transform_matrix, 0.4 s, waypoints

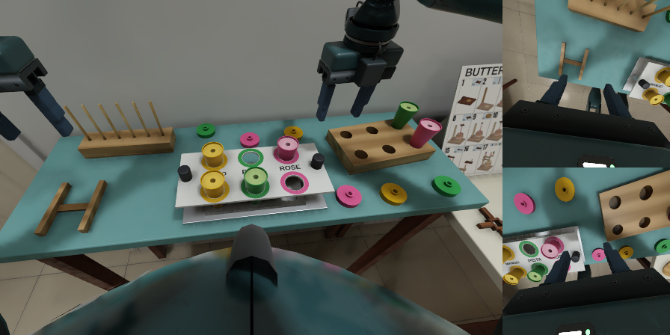R 464 -169 160, 0 1 -100, 19 -98 -1, 62. L 369 329 197, 0 0 -100, 12 -99 0, 68. Base. Head 0 50. Camera 106 0 418, 64 0 -77, 0 -100 0
right matrix: 0.983 0.186 0.003 0.464 0.186 -0.982 0.008 -0.169 0.005 -0.008 -1.000 0.160; gripper: 0.062
left matrix: 0.993 0.117 0.002 0.369 0.117 -0.993 0.004 0.329 0.002 -0.004 -1.000 0.197; gripper: 0.068
base: 0.000 0.000 0.000
head: 0.002 0.873

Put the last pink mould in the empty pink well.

right matrix: 0.976 0.218 0.002 0.489 0.218 -0.976 0.006 -0.313 0.003 -0.006 -1.000 0.150
left matrix: 0.993 0.117 0.001 0.369 0.117 -0.993 0.005 0.329 0.002 -0.005 -1.000 0.197
